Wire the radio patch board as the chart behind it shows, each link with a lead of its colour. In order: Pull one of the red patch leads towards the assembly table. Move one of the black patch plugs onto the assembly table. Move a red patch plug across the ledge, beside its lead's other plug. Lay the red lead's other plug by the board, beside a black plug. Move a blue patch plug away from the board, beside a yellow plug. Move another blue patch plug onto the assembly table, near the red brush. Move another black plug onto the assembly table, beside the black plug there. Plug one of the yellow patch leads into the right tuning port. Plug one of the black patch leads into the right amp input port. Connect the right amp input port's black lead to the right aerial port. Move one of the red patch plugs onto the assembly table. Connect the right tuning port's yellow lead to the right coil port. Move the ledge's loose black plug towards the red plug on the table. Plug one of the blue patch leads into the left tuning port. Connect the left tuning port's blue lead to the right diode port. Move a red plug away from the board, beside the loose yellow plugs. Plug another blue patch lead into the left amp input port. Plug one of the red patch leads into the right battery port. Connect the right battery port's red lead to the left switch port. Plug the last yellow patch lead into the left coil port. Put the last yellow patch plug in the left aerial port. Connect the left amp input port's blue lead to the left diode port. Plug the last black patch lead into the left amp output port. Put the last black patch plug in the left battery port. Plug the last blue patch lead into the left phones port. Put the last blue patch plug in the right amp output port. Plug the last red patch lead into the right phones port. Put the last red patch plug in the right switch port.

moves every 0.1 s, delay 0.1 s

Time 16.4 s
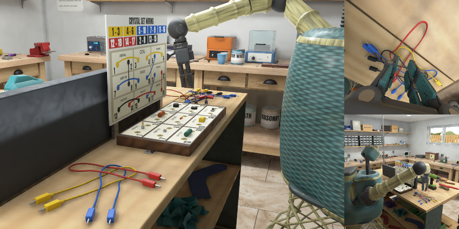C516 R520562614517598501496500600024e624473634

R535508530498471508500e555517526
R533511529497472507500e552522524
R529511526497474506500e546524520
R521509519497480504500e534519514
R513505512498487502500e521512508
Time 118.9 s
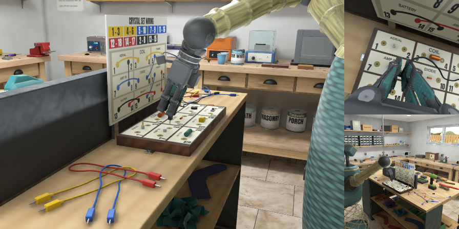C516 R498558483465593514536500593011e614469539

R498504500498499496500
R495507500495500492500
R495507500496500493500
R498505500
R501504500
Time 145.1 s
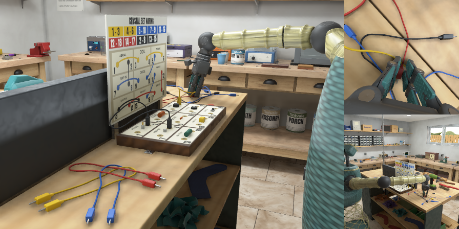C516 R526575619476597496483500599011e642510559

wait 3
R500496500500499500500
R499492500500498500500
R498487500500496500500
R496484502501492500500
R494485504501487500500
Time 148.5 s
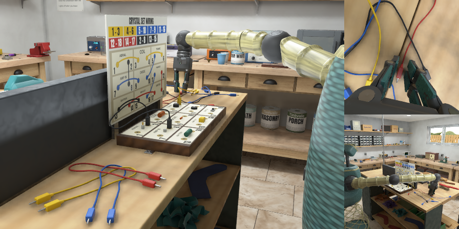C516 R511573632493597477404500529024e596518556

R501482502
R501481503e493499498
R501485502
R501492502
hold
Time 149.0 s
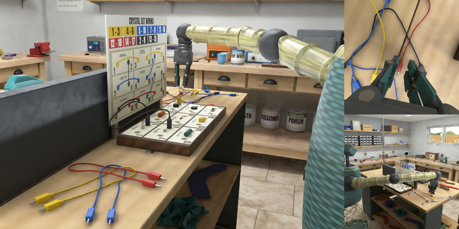C516 R512566634493597477404500529024e594517555

hold
hold
R504498501
R509496503
R516494507499501500500
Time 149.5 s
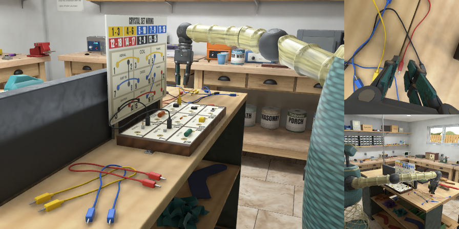C516 R513565634493597477404500529024e594517555

R522494510
R527496512499501500500
R530498512500502500500
R526501510
R521503508499501500500
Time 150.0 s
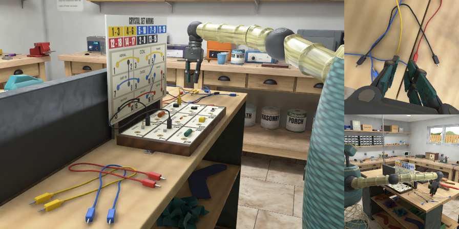C516 R526564640492597476405500532024e600516556

R513505505
R507506503
R503503501
hold
hold
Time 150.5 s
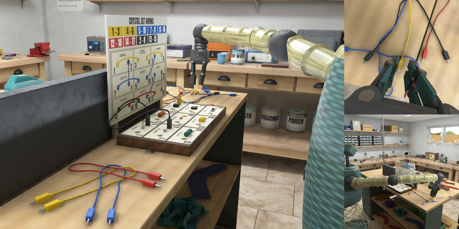C516 R532566643492597475405500532024e603518558

R499501498498498501500
R499503497494496502500
R499507496491495503500
R499508495491494503500
R499507494493495502500
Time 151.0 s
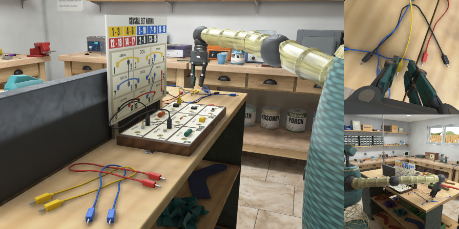C516 R531569642490593464403500525024e592525556

R498507492494496501500e468521490
R499506492496497500500e485513496
Re497506500
hold
hold
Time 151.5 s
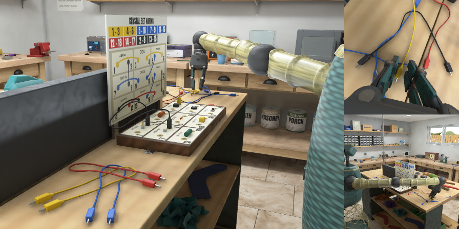C516 R531571640491590458402500522024e584531553

hold
hold
hold
R501499500e496501499
Re494500498
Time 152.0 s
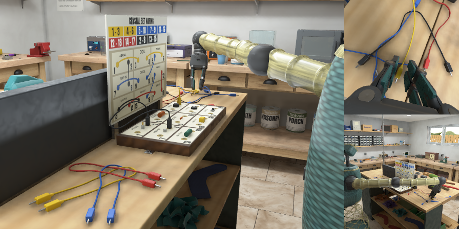C516 R531571640491590458402500522024e584530553

hold
hold
hold
Re507501503
hold
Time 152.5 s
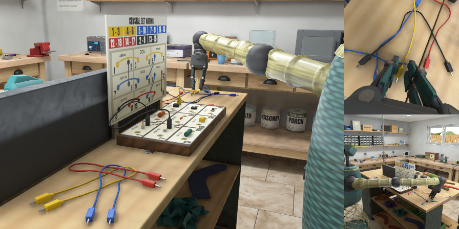C516 R531571640491590458402500521024e584530553

hold
R500498499
hold
hold
hold
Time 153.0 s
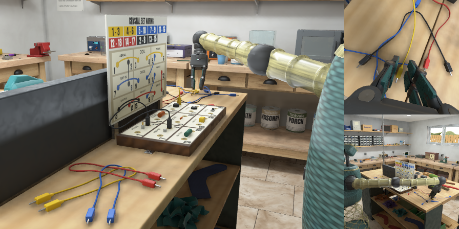C516 R531571640491590458402500521024e584530553

hold
R499500500502501500500
R499499499505502499500e550500517
R501499499506502499500
R499500497509503498500
R496501495513505497500
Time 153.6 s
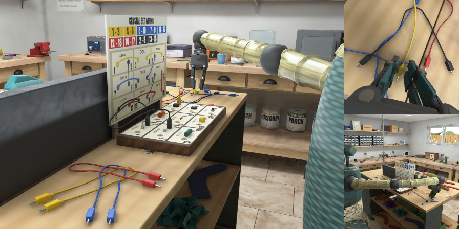C516 R531571640492593465403501524024e603530559

R498502494515506497500
R499506495512505498500
R499511498507503498500
R499511499503501499500
R499505498
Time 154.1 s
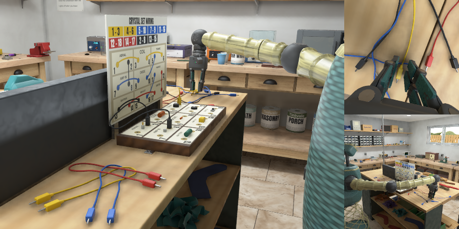C516 R530574638495599484405500531024e618530562

R500501498
R499501499500500500485
R499501499
hold
hold
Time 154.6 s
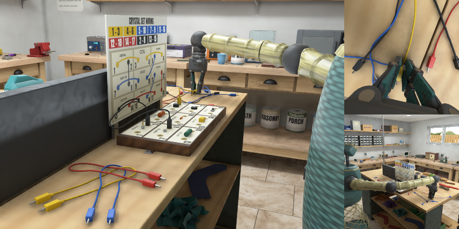C516 R530576638495599486405500531011e619530562

hold
R500500499499500500497
hold
hold
R500496499500501500494
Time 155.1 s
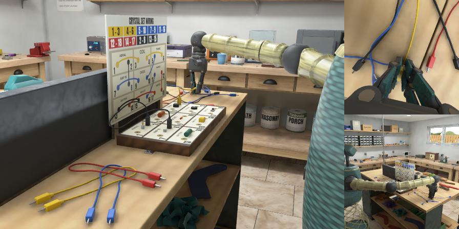C516 R530576638495599485405500531011e619530562

R500490497500502500494
R500483493499507501494
R500479487497513501500
R501480480496521502500e524498501
R500483475496526503500e533500501
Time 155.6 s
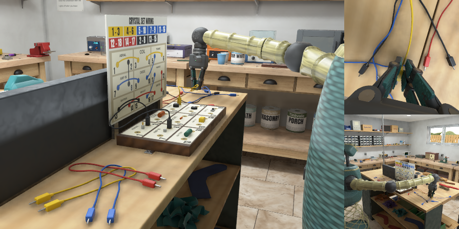C516 R530569634492598484411500545011e625528562

R501484473495529504500e536502501
R500484472495530505500e537501500
R500485472495530505500e538502498
R501486472496531505500e538501497
R501488472497531506500e539503496
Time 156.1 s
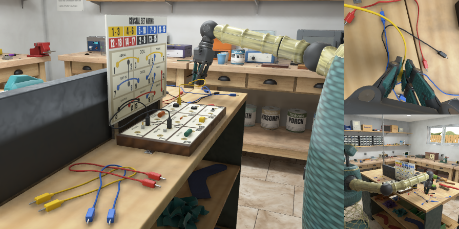C516 R531562621477596485442499581011e641528562

R500491471497530506500e537503495
R500496470498530506500e536504494
R500498469498530506500e535505493
R501499469499530506500e534505492
R501499469500530506500e528505493
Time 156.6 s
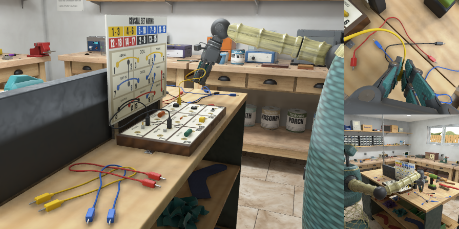C516 R531558606463593499495499600011e661530560

R501499469501530506500
R501499469501530506500
R501499470502530506500
R501500470502529505500
R501499470503529504500
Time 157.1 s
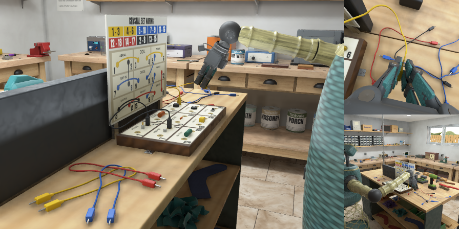C516 R532558590458588524549500587011e673531556

R501499470503530503500
R501500470504531503500e484497505
R501501471504531503500
R501506474505531502500
R502511478505530501506
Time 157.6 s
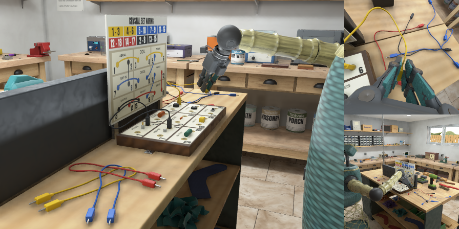C516 R534558574472582550588501548011e668529558

R501518482505526501500
R501521486503520500500e471502506
R501518489501512500500
R501512490500506500500
R501503490498502499500
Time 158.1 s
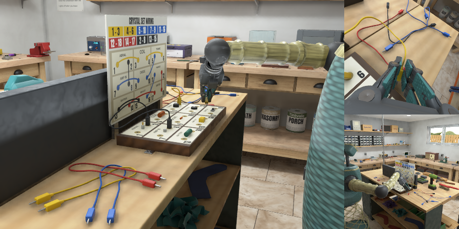C516 R534567565494578562600501509011e654528561

R500496491495500499500
R499493491492500500500
R499491489490500500500
R499491488489500499500
R499492489488500499500
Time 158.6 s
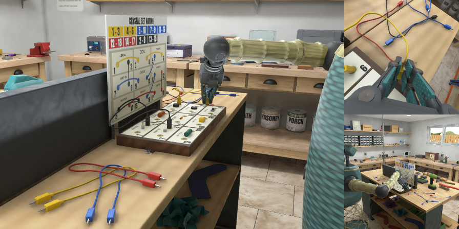C516 R535566561496583555600500507012e653527561

R500494490488500500500
R500494490489500500500
R500494493492500500500
R499492496495499500490
R498484498497496500500
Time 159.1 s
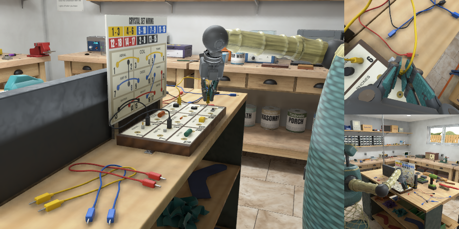C516 R535563557497592539600500507012e653525560

R497474498499492500500e499495499
R494465496500484500500e501494499
R490462492500477500500e501493499
R483467486500473501500
R476477480500470500500
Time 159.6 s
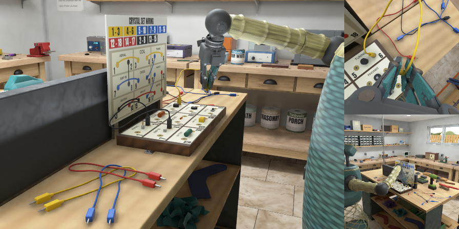C516 R533549555489593536596500529011e653522560

R469488475501469500500
R465496470500469500500e481498503
R464500468500470500500e476500503
R462500467500469501500e475501503
R462500467500469501500e473500502
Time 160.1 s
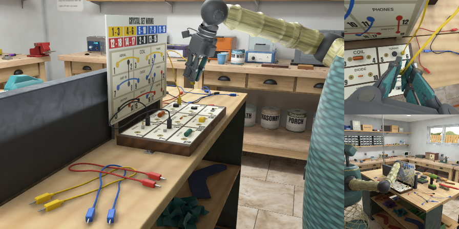C516 R517543541472593525566500575011e644519561

R463501468499469500500e472500502
R466504470499469500500e473504502
R470509474500469501500e478508502
R478518481500470501500e485513502
R486525488499472500500e492515502
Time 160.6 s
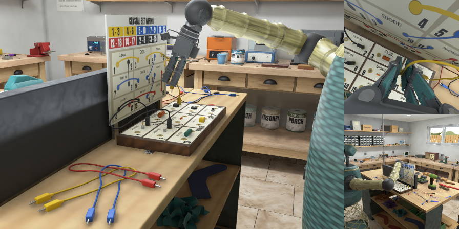C516 R498545525463593506513499599011e630520561

R493528493499477500500e497516502
R496526496500483501500e500516502
R498518497500490501500
R499510498
R500504499
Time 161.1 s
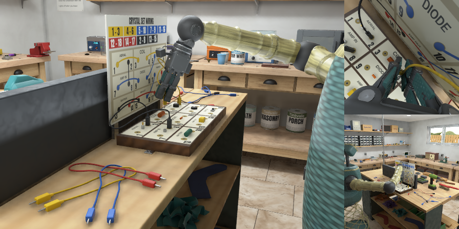C516 R494557521463592491476500597011e627528562

hold
hold
hold
R501503501500500498500
R501507501500500496500
R501507500
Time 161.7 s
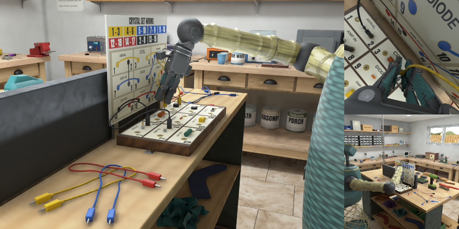C516 R494559521464593491476500597011e627528562

R500505499
R500504499
R500504499
R500503500
R500501500
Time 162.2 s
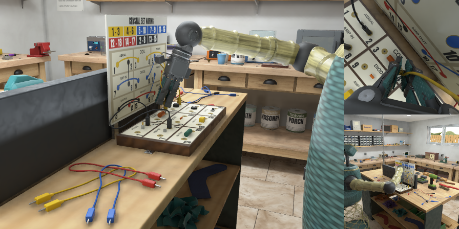C516 R494562521466594491476501597011e627529562

hold
R500501500501500499500
hold
hold
R500504500
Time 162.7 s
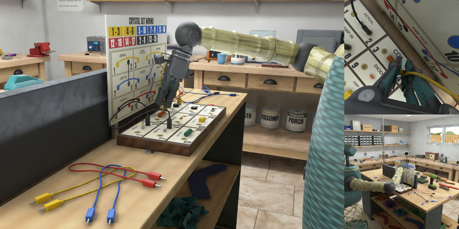C516 R494562521467594491476501597011e627528562

R500507500
R500509500
R499511500
R499513500e500508501
R498516500
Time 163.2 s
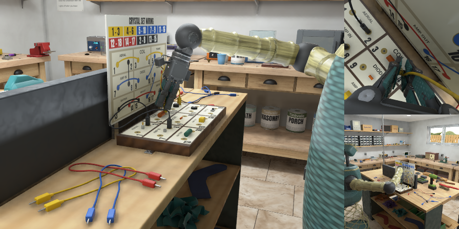C516 R494564521466594491476500597011e627529562

R498515500
R499511500
R500506500
R501501500
R501499500
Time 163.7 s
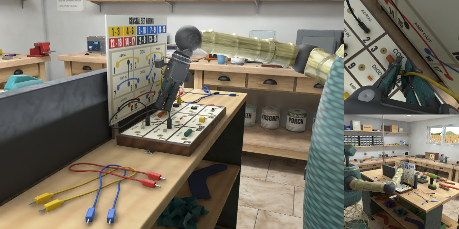C516 R494565521466594491476500597011e627530563

hold
R500498500
hold
hold
R501498500500500500513
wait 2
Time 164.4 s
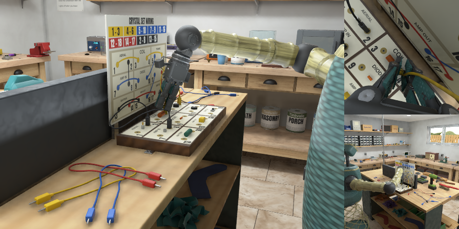C516 R494565521466594491476501597014e627530563

hold
R500498500
R501494500
R505487501501500499500
R512479502501500498500e505492499
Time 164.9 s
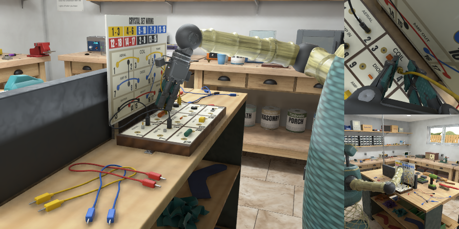C516 R495563521467594491476500597024e627528562

R520474503501500495500e508490499
R527471506502500492500e508486498
R527469506503500491500e506485498
R522465504503500490500
R515467502502500490500
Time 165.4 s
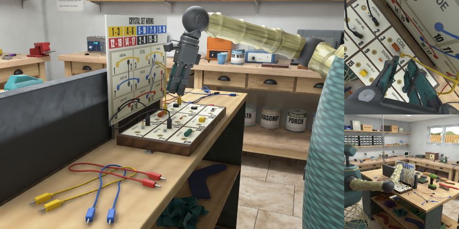C516 R506550524476597494476500597024e631523562

R507474501501500493500
R503484500501500496500
R501494500
hold
hold
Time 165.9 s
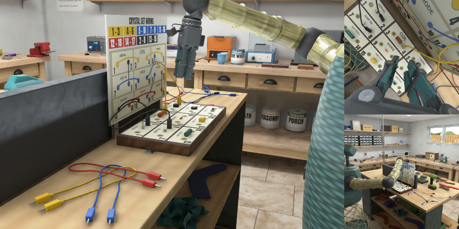C516 R510538525485599497476500597024e629516560

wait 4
R500501499
hold
hold
hold
R501495503500499500500
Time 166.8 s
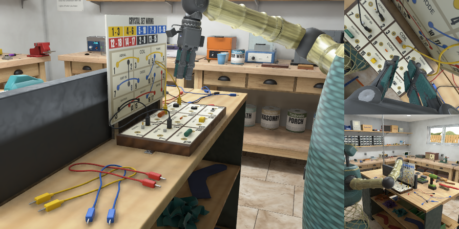C516 R510539525486599497476500597024e629516560

R503490507e501501500
R506485514500498500500
R509484522500496500500
R514486532500495500500
R517490540500494501500e520507501
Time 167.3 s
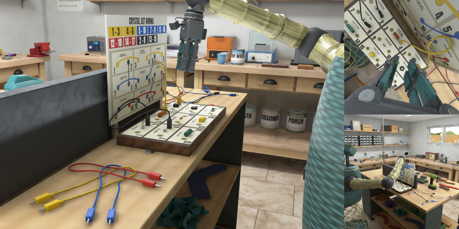C516 R513533533486599496472500596024e631515560

R518495545500494501500e521510501
R520500548500494501500e523508500
R520502548500494501500e521509500
R520502547500494500500e518509500
R520505547500494500500e515509500
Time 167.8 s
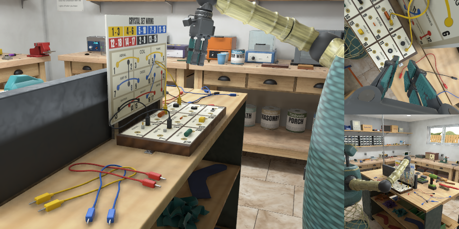C516 R524532560485599493460500592024e644520561

R519507547501494501500
R519511547501494501500
R519514546500494501500
R519517545500494500500e509509500
R519518545501495500500e508511500
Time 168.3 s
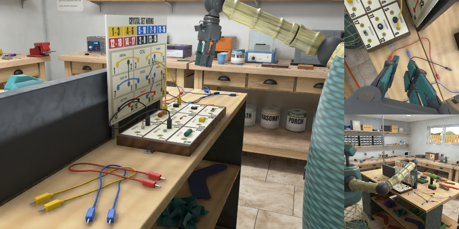C516 R533537583484598490451500587024e651523561

R518519544501495501500e507509500
R518519544500494501500e505508500
R519518545500494501500e501506501
R519518545501494500500e499506501
R519519544501494500500
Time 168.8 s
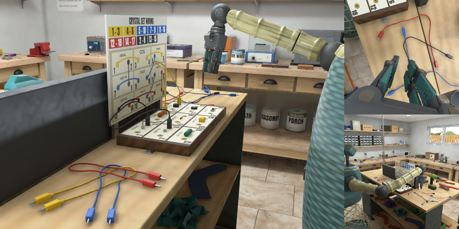C516 R543547608484598488441500581024e653528561

R517519543501494501500
R516521540500494501500
R514525535500494500500
R510525526501495500500e493509502
R506523518501496500500
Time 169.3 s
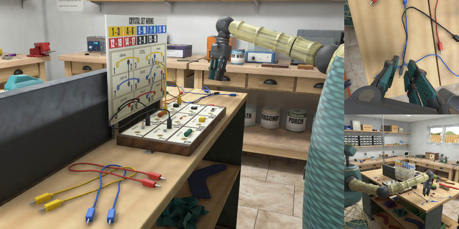C516 R552559630485598485432501574024e650530561

R504517510501497500500
R501510505
R500504501
hold
R499499498
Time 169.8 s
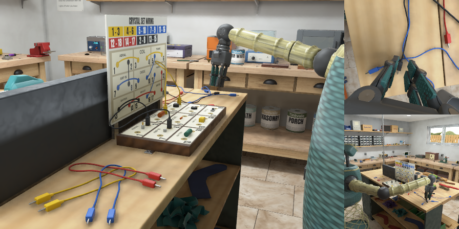C516 R554567635485598485430500571024e649533562

hold
hold
hold
R500499499
hold
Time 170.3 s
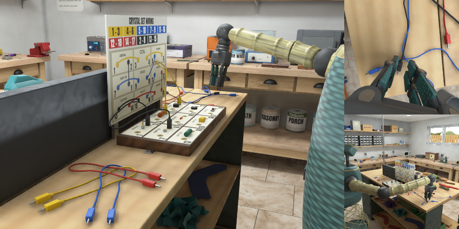C516 R554566634485598486430500571024e649533562

hold
R500500500
hold
hold
R499502497500498500500
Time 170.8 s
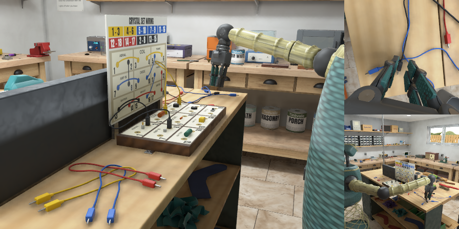C516 R554567634485598486430500571024e649533562

R498507496
R497513495500498500500
R497517495500498500500
R498516496
R498510498
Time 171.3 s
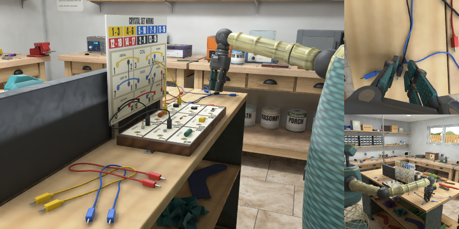C516 R553573633486598485427500569024e650535562

R499503498
R499500498
hold
R499499499500500500476
hold
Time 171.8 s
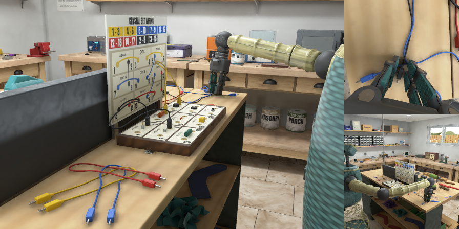C516 R552575632485598485428500569024e650535562

hold
R500499499
hold
hold
hold
